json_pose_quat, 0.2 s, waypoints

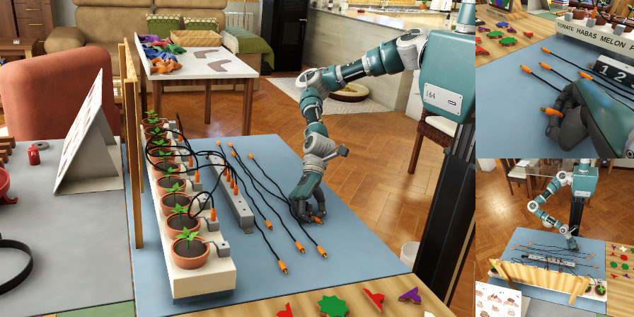R 460 39 796, -15 49 -86, 96 29 0, 0, tips 18 35 105, 19 56 107, 6 43 73, -10 40 65, -22 39 58. Base. Camera 998 841 1414, -32 -85 -42, -94 33 5
{"arm": {"position": [0.460, 0.039, 0.796], "rotation": [0.215, -0.573, -0.774, -0.159], "gripper": 0.000, "thumb": [0.018, 0.035, 0.105], "index": [0.019, 0.056, 0.107], "middle": [0.006, 0.043, 0.073], "ring": [-0.010, 0.040, 0.065], "little": [-0.022, 0.039, 0.058]}, "base": [0.000, 0.000, 0.000]}

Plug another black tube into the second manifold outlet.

{"arm": {"position": [0.463, 0.038, 0.812], "rotation": [0.215, -0.573, -0.775, -0.158], "gripper": 0.001, "thumb": [0.020, 0.053, 0.095], "index": [0.023, 0.039, 0.096], "middle": [0.006, 0.044, 0.069], "ring": [-0.010, 0.040, 0.061], "little": [-0.020, 0.040, 0.056]}, "base": [0.000, 0.000, 0.001]}
